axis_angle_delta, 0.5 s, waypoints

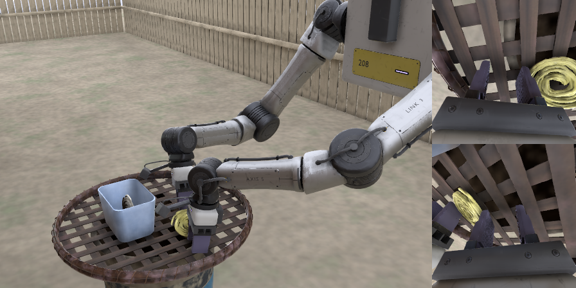R 567 -195 447, 9 31 -94, -27 -91 -33, 38. L 605 -48 428, 17 -4 -99, -28 -96 -1, 44. Camera 992 780 1052, -44 -82 -38, -88 48 -3

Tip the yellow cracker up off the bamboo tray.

right position: 0.8 2.6 2.5; rotation: 0.95 -0.30 0.00 22.2; gripper: 3.8
left position: -0.1 -0.2 0.0; rotation: -0.66 0.18 -0.72 0.3; gripper: 4.5
